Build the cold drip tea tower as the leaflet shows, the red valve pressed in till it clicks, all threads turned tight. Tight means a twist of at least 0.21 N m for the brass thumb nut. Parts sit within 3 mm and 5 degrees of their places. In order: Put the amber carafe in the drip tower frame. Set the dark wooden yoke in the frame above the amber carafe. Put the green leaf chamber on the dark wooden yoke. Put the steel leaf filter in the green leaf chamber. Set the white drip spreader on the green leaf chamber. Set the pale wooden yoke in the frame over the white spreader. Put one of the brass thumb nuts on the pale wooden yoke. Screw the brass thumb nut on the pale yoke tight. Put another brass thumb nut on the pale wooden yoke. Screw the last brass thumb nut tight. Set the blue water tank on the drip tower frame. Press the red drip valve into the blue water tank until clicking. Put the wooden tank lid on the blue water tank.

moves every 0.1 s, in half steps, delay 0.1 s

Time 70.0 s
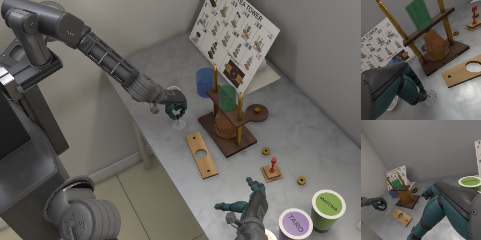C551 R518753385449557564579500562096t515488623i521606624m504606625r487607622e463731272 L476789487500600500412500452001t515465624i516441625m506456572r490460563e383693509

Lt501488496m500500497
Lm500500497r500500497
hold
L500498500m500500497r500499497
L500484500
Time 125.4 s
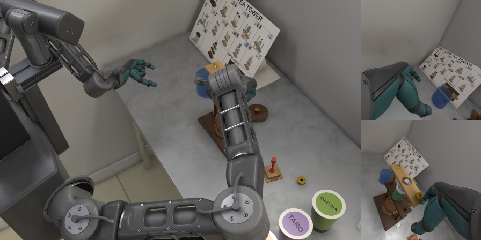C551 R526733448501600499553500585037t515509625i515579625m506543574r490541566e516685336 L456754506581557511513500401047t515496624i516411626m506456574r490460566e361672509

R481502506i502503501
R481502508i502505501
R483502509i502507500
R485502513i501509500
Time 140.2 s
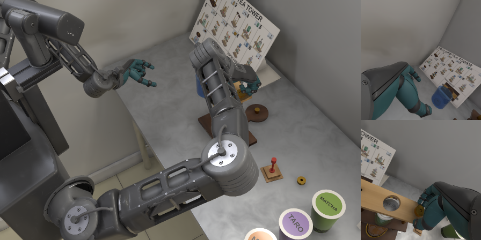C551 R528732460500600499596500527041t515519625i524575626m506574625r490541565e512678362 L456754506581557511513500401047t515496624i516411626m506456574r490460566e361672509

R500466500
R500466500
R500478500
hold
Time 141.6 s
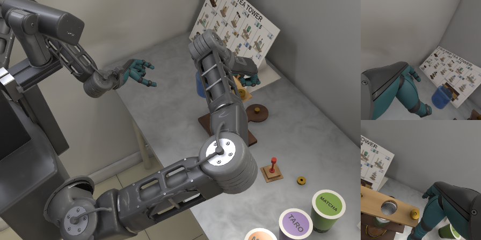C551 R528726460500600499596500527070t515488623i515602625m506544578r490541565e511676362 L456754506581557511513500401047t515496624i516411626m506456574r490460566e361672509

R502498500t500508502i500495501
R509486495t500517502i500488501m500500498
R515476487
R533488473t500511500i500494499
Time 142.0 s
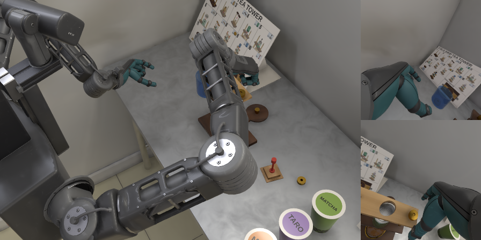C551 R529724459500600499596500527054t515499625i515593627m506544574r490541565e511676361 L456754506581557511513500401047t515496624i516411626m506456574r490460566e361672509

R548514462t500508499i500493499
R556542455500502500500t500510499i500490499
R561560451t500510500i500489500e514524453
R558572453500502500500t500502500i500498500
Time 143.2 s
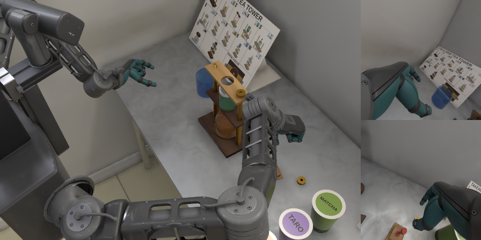C551 R563763432499600500597501524027t515518624i515575625m506543574r490540566e517693340 L456754506581557511513500401047t515496624i516411626m506456574r490460566e361672509

R556578455e501524488
R550580460500502500500
R543578466
R528570474
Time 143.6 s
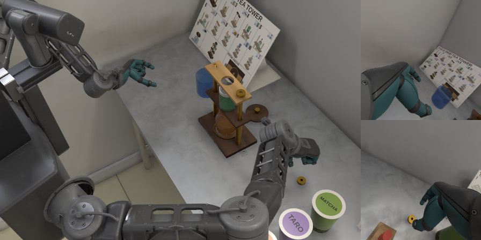C551 R574779423500600499597501523028t515517624i515576625m506543574r490540566e518699337 L456754506581557511513500401047t515496624i516411626m506456574r490460566e360672509

R515558485
R506534497
R502512500
hold
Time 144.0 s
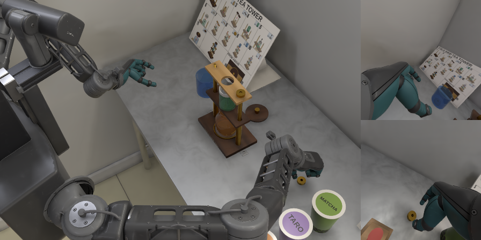C551 R577789420500600499597500523028t515517624i515576625m506543574r490540566e518704339 L456754506581557511513500401047t515496624i516411626m506456574r490460566e360672509

hold
R500514500500502500500t500501500
R500530502t500505499i500495499r500501499
R498542502t500501500i499500500r500501500
R498542500t500505500i500495500
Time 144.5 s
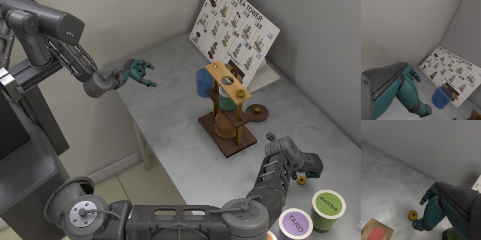C551 R577792420500600499598500522026t515518624i515575625m506543574r490540566e518705340 L456754506581557511513500401047t515496624i516411626m506456574r490460566e360672509

R500536500t500499500i500501500r500500501
R500528500t500499500
R500514500
hold
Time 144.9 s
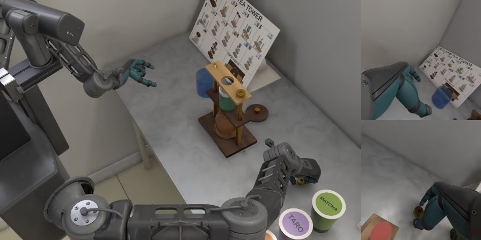C551 R577800420500600499598500522024t515520624i515574625m506543574r490540566e518709342 L456754506581557511513500401047t515496624i516411626m506456574r490460566e360672509

hold
hold
Rt500505500i499497500
hold
Ri500496500
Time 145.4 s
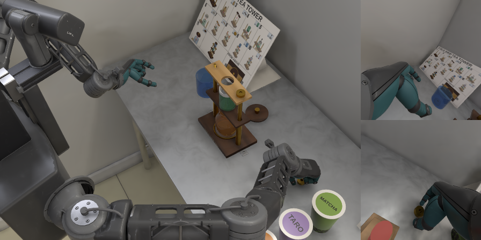C551 R577800420500600499598500522022t515521624i515573625m506543574r490540566e518709342 L456754506581557511513500401047t515496624i516411626m506456574r490460566e360672509

Rt500504500i500496500
hold
Rt500503500i500496500
Rt500504500i500496500
Ri500496500
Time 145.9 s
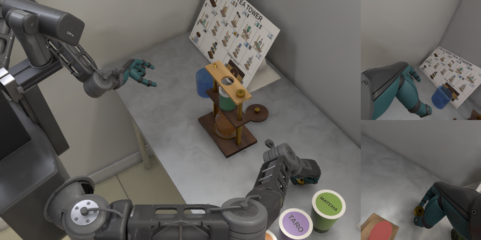C551 R577800420500600499598500522015t515526624i515569625m506543574r490540566e518709342 L456754506581557511513500401047t515496624i516411626m506456574r490460566e360672509

Rt500504500i500496500
Rt500499500i500499500
Rt501504499i501495499r500500499
Rt501509497i502490497m500500497r500500497
Rt501513497i502487497
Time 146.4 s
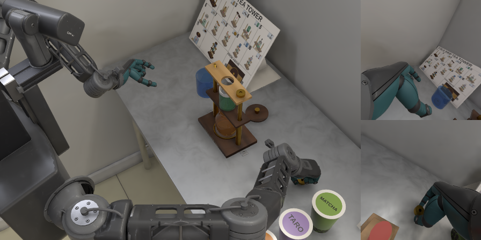C551 R577800420500600499598500522012t515529624i515567625m506543573r490540565e518709342 L456754506581557511513500401047t515496624i516411626m506456574r490460566e360672509

Rm500500497r500500497
Rm500500497r500500497
Rm500500497
Rm500500497r500500497
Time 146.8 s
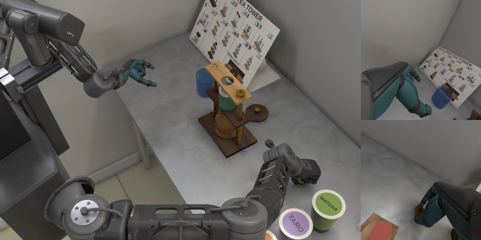C551 R577800420500600499598500522011t515529624i516566625m506544570r490541562e518709342 L456754506581557511513500401047t515496624i516411626m506456574r490460566e360672509

R498500500m500500497
R500484500m500500497r500501497
R500464504
R501440514502498500500m500500497r500501498
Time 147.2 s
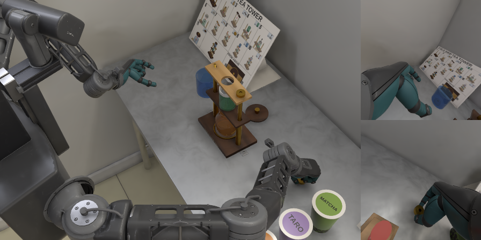C551 R577798420500600499598500522011t515529624i516567625m506544566r490541558e518709342 L456754506581557511513500401047t515496624i516411626m506456574r490460566e360672509

R500426526
R496416544500496500500m500501498r500501498e499464514
R491414559500494500500e499464528
R490414569500492500500e498464540
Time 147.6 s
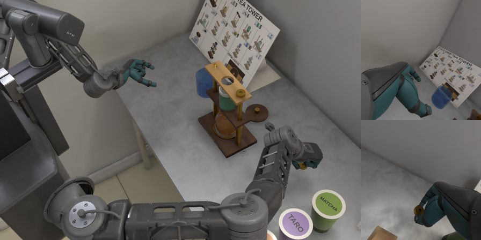C551 R576782427500600500597500524011t515529624i516567625m506544563r490542556e518703342 L456754506581557511513500401047t515496624i516411626m506456574r490460566e360672509

R488418571498492500500e496468546
R483420573500492500500
R479424572500490500500
R475424572500488500500
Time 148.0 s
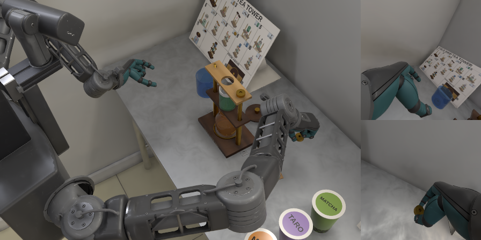C551 R573763444500600500595500531011t515529624i516567625m506544563r490543556e517695353 L456754506581557511513500401047t515496624i516411626m506456574r490460566e361672509

R470424570500488500500
R462424567500486500500
R456426564500484500500
R448428562500482500500
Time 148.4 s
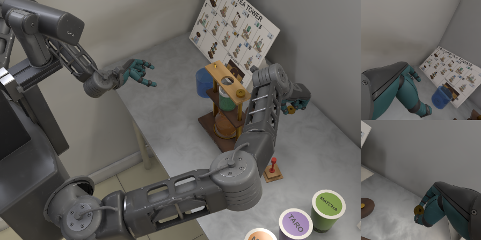C551 R567749457500600500592500540011t515529624i516567625m506544563r490543556e515691360 L456754506581557511513500401047t515496624i516411626m506456574r490460566e361672509

R440434561500480500500
R431440556500478500500
R425446553500476500500
R419450551500474500500
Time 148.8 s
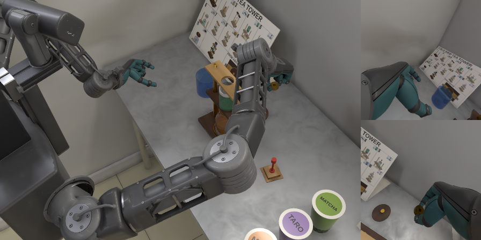C551 R552734471500600500583500555011t515529624i516567625m506544563r490543556e512684368 L456754506581557511513500401047t515496624i516411626m506456574r490460566e361672509

R413458550500474500500
R409464548500474500500
R406470546500472500500
R406478544500470500500e484484527
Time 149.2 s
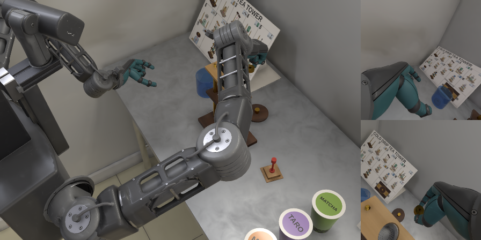C551 R535727481501600499573500569011t515529624i516567625m506544563r490543556e510681372 L456754506581557511513500401047t515496624i516411626m506456574r490460566e361672509

R408486544500472502500e482484526
R416496539500476502500e486496527
R429504532500480500500e490504521
R450518520500486500500e495508514
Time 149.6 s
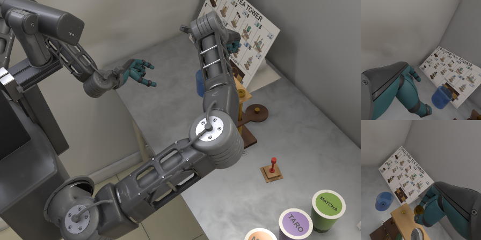C551 R516724490500600499558500581011t515529624i516567625m506544563r490543556e506679378 L456754506581557511513500401047t515496624i516411626m506456574r490460566e361672509

R471524511502490500500t502511497m500501500r500501500e499508508
R490518505
hold
R500500500
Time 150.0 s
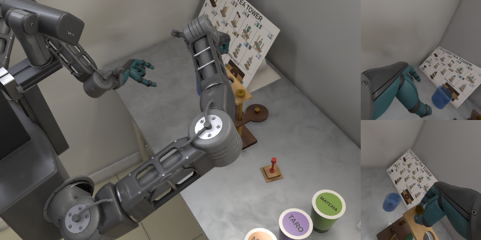C551 R511728492501600500553500585012t516529624i516566625m506545563r490543556e506680380 L456754506581557511513500401047t515496624i516411626m506456574r490460566e361672509

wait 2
R500504498
R502508498502500500500
R502510498
R502508500
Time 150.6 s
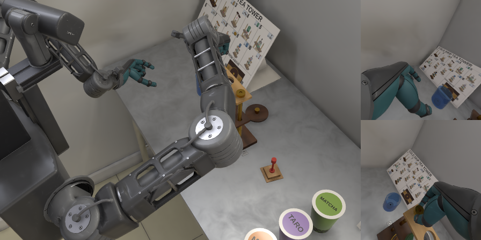C551 R511729492501600501553499585012t516529624i516566625m506545563r490543556e506681380 L456754506581557511513500401047t515496624i516411626m506456574r490460566e361672509

R500506500
hold
R500502498
hold
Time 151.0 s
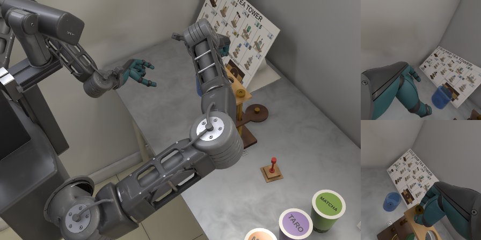C551 R511730492501600501553499585012t516529624i516566625m506545563r490543556e507681380 L456754506581557511513500401047t515496624i516411626m506456574r490460566e361672509

hold
R502502500
hold
R500502500
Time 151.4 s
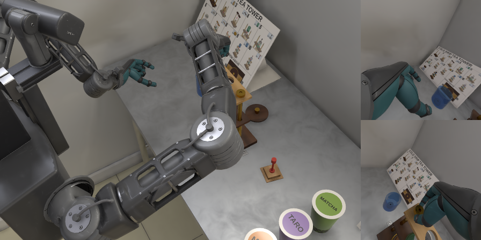C551 R511731492501600501553499585012t516529624i516567625m506545563r490543556e507682380 L456754506581557511513500401047t515496624i516411626m506456574r490460566e361672509

R498506500
R500510500
hold
hold
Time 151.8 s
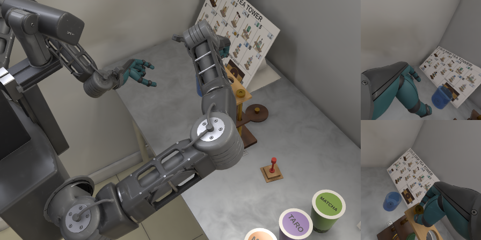C551 R511732492501600501553499585012t517530624i516567625m506545563r490543556e507682380 L456754506581557511513500401047t515496624i516411626m506456574r490460566e361672509

R500502498498500500500t500508498i501491498
R498502498t500503499i500497499
R495502493t500499500i500501500
R491500487t500497500i500503500
R489500485t500494500i500503500
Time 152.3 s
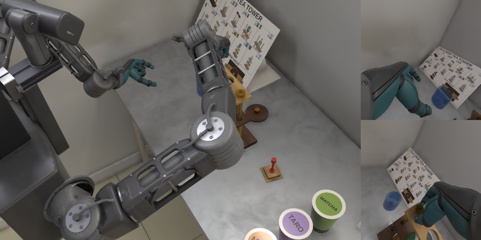C551 R511732492501600500553499585013t517530624i515569626m506545563r490543556e507682380 L456754506581557511513500401047t515496624i516411626m506456574r490460566e361672509

R489500485t499482500i500513499m500499505r500498504
R491500489498500502500t499483500i501514499m500498507r500497506
Rt499487500i501511499m500498507r500498507
Ri500504500m500500506r500499506
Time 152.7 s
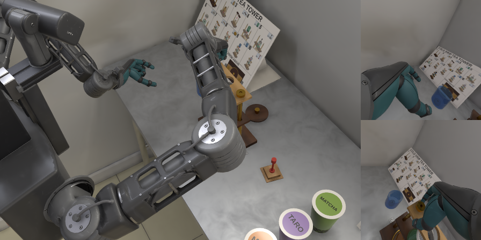C551 R509732489500600500553500585037t516513624i515586625m506544568r490541560e507681378 L456754506581557511513500401047t515496624i516411626m506456574r490460566e361672509

Ri500497500m500500504
Rm500500503r500500503
Ri500496500
R498498498r500500501
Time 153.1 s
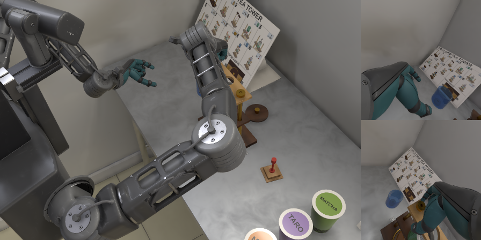C551 R509732489500600500553500585040t515509624i516586625m506543573r490540565e507681378 L456754506581557511513500401047t515496624i516411626m506456574r490460566e361672509

R497498492
R499500486
R508500481
R510500475
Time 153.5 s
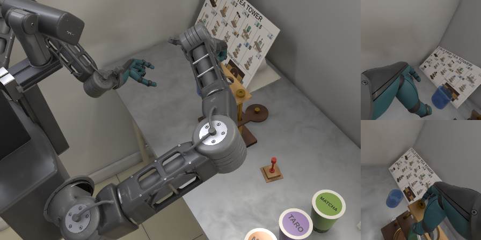C551 R508731488500600500553500585041t515509624i516588625m506543574r490540566e508681376 L456754506581557511513500401047t515496624i516411626m506456574r490460566e361672509

R505502470i499493500
R494502473i499492501
R486502481i500491501
R477502492i501492501
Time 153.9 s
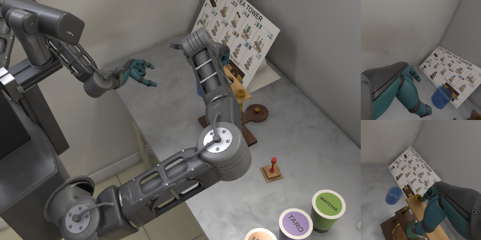C551 R510731483500600500553500585041t515509624i514588625m506543574r490540566e510681371 L456754506581557511513500401047t515496624i516411626m506456574r490460566e361672509

R472502501
R469502511500498500500
R466502519i503499500
R474502526i503504500
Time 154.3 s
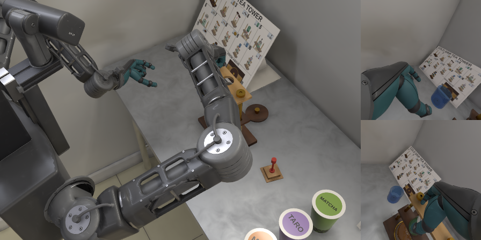C551 R505731482501600500554500584035t515509624i514575625m506543574r490540566e509680372 L456754505581557511513500401047t515496624i516411626m506456574r490460566e361672509

R490502527i502509500
R504500524i501510500
R516500520i500511500
R527500512i499512500
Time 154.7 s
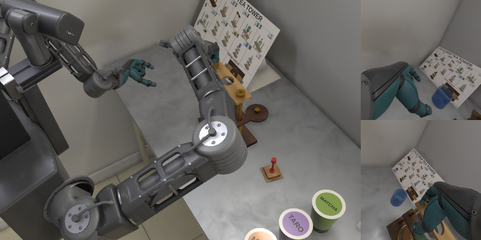C551 R502732487500600500553500585035t515510624i517577625m506543574r490540566e508680376 L456754506581557511513500401047t515496624i516411626m506456574r490460566e361672509

R534500505i499511499
R535502493
R528502480i498502500
R514502475i498499500
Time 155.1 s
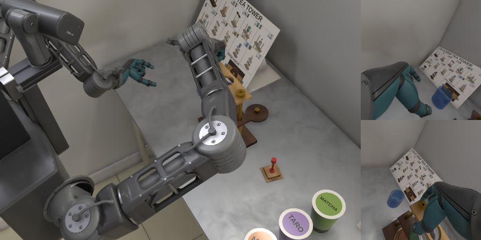C551 R508732488500600500553500585042t515510624i517590625m506543574r490540566e508681376 L456754506581557511513500401047t515496624i516411626m506456574r490460566e361672509

R504500474i498496500
R494500477i498494500
R485500483i499493501
R479502492i500493501
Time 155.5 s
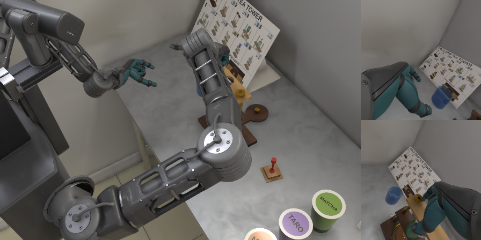C551 R510732483500600500553500585042t515509624i514590624m506543574r490540566e510681371 L456754506581557511513500401047t515496624i516411626m506456574r490460566e361672509

R472502501i502491501
R467502509i503491501
R464502519i504492501
R463504529
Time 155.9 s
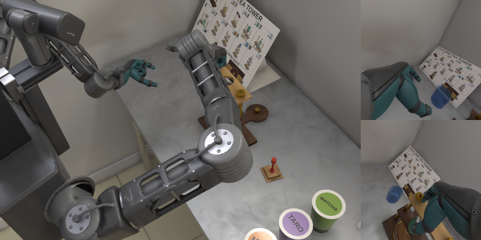C551 R507731481501600500555500583040t515509624i512585625m506543574r490540566e510680371 L457754505581557511513500401047t515496624i516411626m506456574r490460566e361672509

R471504536
R499504530i502508500
R518500520i501508500
R525500510i500507500
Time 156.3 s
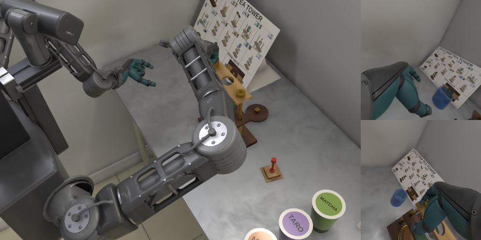C551 R503732488500600500553500585036t515510624i517578625m506543574r490540566e508681377 L455754506581557511513500401047t515496624i516411626m506456574r490460566e360672509

R530500503i499509500
R535500493i499508500
R534500481i498504499e508496481
R518500474
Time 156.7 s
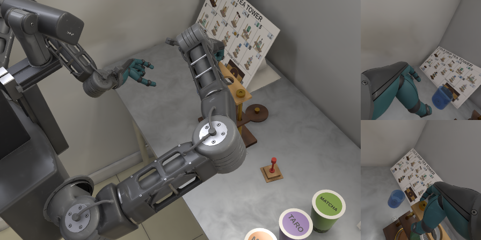C551 R507732488500600500552500585041t515510624i518588626m506543574r490540566e508682376 L455754506581557511513501401047t515496624i516411626m506456574r490460566e361672509

R505500470i497497500
R492502475i497495500
R485502483i498492501
R479500492i500493500
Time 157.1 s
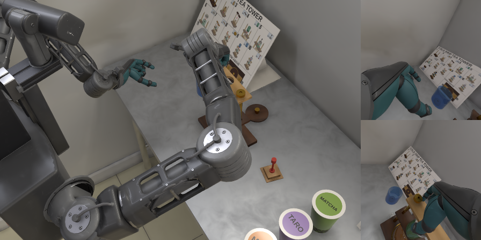C551 R510732482500600500553500585042t515509624i514590625m506543574r490540566e510681371 L456754506581557511513500401047t515496624i516411626m506456574r490460566e361672509

R472500501i501492501
R467500509i503492501
R464502521
R465502529i503497500
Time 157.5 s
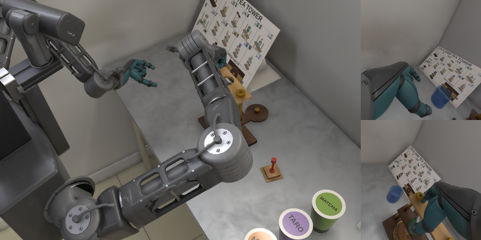C551 R507732481501600500555500583037t515509624i513580625m506543574r490540566e509680372 L457754505581557511513500401047t515496624i516411626m506456574r490460566e361672509

R477504532i502505500
R502502526i502509500
R518500520i501510500
R527500512i500510500
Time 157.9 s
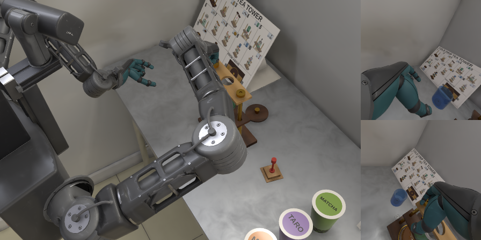C551 R502732487500600500553500585035t515510624i517576625m506543574r490540566e508680376 L455754506581557511513500401047t515496624i516411626m506456574r490460566e360672509

R532500505i499510500
R535500493i497509500
R532500481i496504500
R518500474i497499500
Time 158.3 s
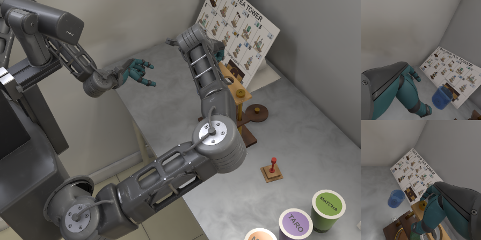C551 R508732487500600500553500585042t515510624i517590625m506543574r490540566e509681375 L456754506581557511513500401047t515496624i516411626m506456574r490460566e361672509

R504500472i498496500
R494500477i499495500
R487500483i500494500
R479502492i501494501
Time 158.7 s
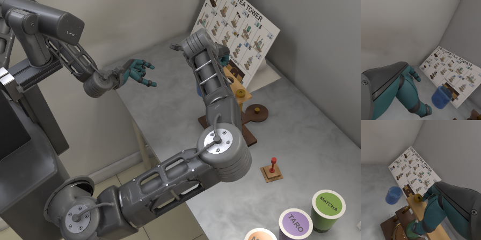C551 R510732482500600500553500585042t515509624i513590625m506543574r490540566e510681371 L456754506581557511513500401047t515496624i516411626m506456574r490460566e361672509

R472502501i502494501
R469502511i503493501
R464502521
R464502525i504496500
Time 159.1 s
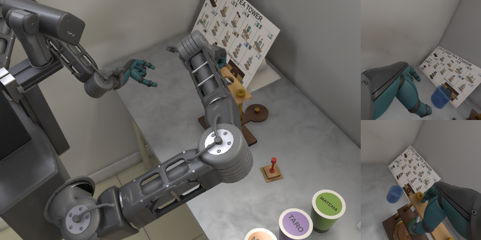C551 R507732481501600500555500584039t515509624i512584625m506543574r490540566e510680371 L457754505581557511513500401047t515496624i516411626m506456574r490460566e361672509

R468504521i504503500
Ri503508500
Ri501507500
Ri500508500
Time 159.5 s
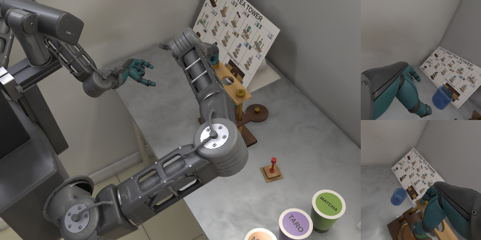C551 R502732485500600500553500585036t515510624i518579625m506543574r490540566e509680374 L455754506581557511513500401047t515496624i516411626m506456574r490460566e360672509

R502500504i499508500
R503500510i499508500
R505500512i498509500
R505500512i498509500
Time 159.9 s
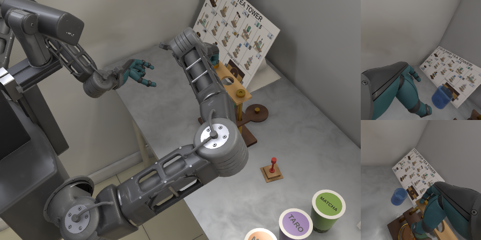C551 R502732485500600500553500585038t515510624i518582626m506543574r490540566e508681375 L456754506581557511513500401047t515496624i516411626m506456574r490460566e361672509

R509500511i498508500
R511500509i497505499
R513500507
R514500505i496503499
